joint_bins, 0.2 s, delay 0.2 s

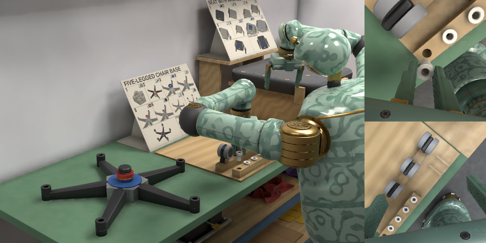R joints 156 62 -113 115 148 -123 132, 477 -330 273, 18 -14 -97, -64 -77 0, 110. L joints 107 8 -87 99 128 -114 -107, 463 -30 102, 0 0 -100, -81 -58 0, 22. Torso joints 177. Base. Camera -402 1343 758, 60 -73 -32, -77 -63 0

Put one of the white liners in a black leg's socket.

128 128 128 128 128 128 128 255 132 159 125 144 130 131 143 1 128 128 128 128
